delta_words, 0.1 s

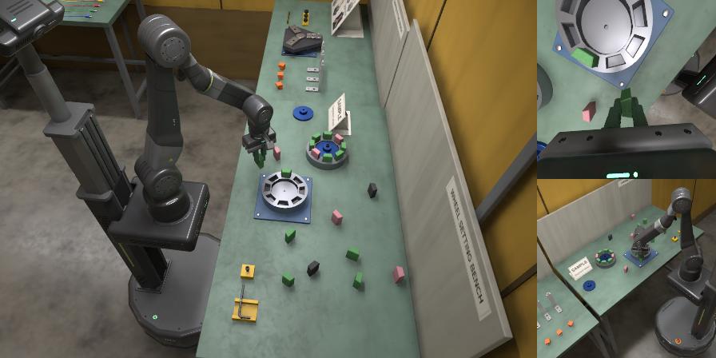R -32 981 906, 0 100 0, -86 0 -50, 17. Base. Camera 1949, 0 77 64, 100 0 0

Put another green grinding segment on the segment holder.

R right 12 up 15 near 41 cw 15 close 17 B500500500
